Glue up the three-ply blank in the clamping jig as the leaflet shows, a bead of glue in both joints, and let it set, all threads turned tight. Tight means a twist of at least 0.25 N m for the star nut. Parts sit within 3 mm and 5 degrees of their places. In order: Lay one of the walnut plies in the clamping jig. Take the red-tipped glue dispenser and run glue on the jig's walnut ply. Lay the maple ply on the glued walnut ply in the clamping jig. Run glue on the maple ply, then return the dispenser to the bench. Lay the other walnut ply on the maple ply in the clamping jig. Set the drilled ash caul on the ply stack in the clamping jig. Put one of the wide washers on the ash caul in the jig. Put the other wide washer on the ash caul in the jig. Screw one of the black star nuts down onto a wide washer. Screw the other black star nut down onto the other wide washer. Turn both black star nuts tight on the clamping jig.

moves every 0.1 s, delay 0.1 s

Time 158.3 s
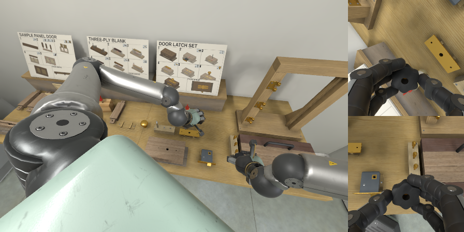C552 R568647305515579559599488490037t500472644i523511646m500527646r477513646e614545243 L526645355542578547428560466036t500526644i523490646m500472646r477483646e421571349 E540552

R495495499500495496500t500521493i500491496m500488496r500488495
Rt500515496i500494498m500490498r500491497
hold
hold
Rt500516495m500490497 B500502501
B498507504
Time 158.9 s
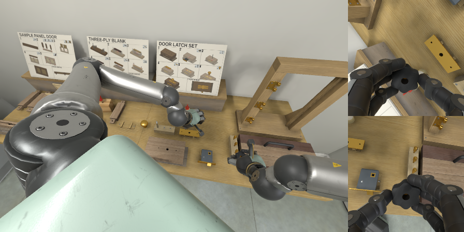C552 R568645305515578561598482497037t500472645i523511646m500527646r477514647e613542243 L526646355542578547428560466036t500526644i523490646m500472646r477483646e421571349 E540552

B496515510
B493523515
B491531520
R492499501 B489539525
B486546530
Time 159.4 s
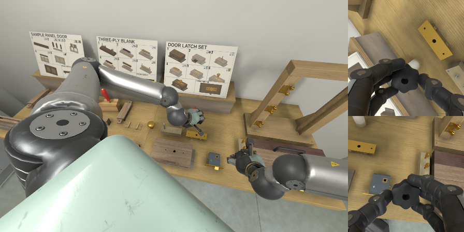C552 R567645305515578561598483497037t500472644i523511646m500527646r477514647e612543244 L525645355542578547427560466036t500526644i523490646m500472646r477483646e419571350 E540552

B483553535
L491511515 B483555535
L493512513 B483560538
L496510505 B482562540
R499499497 B480564542
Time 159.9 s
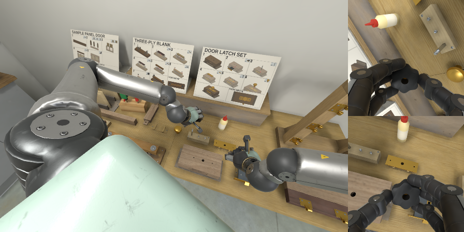C552 R567646311516578561598482497037t500472645i523511646m500527646r477514647e610544252 L525646361542577548428560466036t500526644i523490646m500472646r477483646e418571354 E540552

R498498495 B479564542
B479564542
L498505498499500501500 B480567540
L496503494 B482568537
L499498492 B482565540
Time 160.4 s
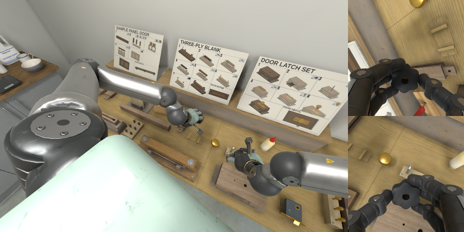C553 R568646306515578560598482498037t500472644i523511646m500527646r477514647e613544243 L525648356541578546427559465036t500526644i523490646m500472646r477483646e420572347 E540552

R507503493 L508500495501500500500 B482558539
L515500497 B483551536
R512505499501500501500 L512500499501500501500 B486544531
R505502499501500500500 B488538527
Lt500478493i500503499m500517494 B490533523
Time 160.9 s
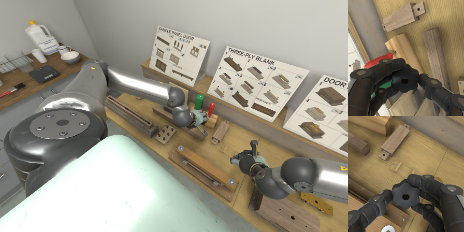C552 R574646305516578561598482497037t500472644i523511646m500527646r477514647e623545239 L532647355542578547427560466036t500526644i523490646m500472646r477483646e433574351 E540552

B491527518
B494520513
R502501498 B497512508
hold
hold
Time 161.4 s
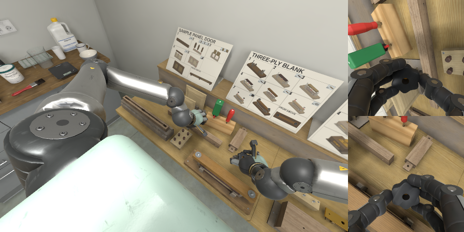C552 R575646305517577561598481497037t500472645i523511646m500527646r477514647e624545239 L532647355542577547428560466036t500527645i523491646m500473646r477484646e434574350 E540552

hold
hold
hold
hold
hold
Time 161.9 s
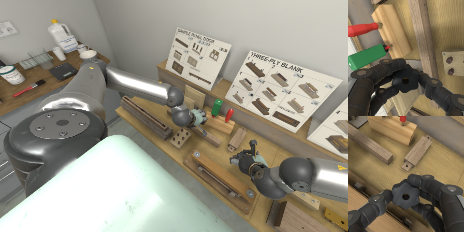C552 R573646306516577561598482497037t500472645i523511646m500527646r477514647e621545241 L531647356542578547427560466036t500527645i523491646m500473645r477484646e431574351 E540552

hold
hold
hold
E496500
E477500
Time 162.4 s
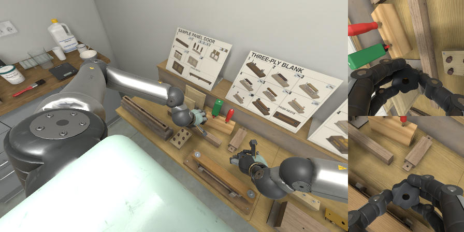C552 R573646306516578561598482497037t500472645i523511646m500527646r477514647e621545240 L531647356542578547427560466036t500527645i523491646m500473645r477484646e431574351 E540552

E446500
E413500
E390500
E384500
E396500
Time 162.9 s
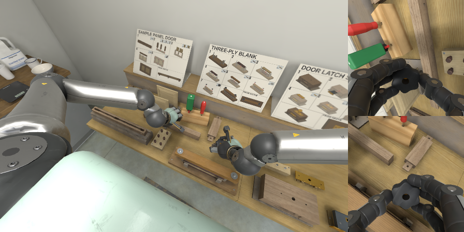C552 R547646324497578563595482527037t500472644i523511646m500527646r477514647e613545277 L491647359526578558441560445036t500527645i523491646m500473645r477484646e398574325 E522552

E426500
hold
hold
Lt500476492i500501500
hold
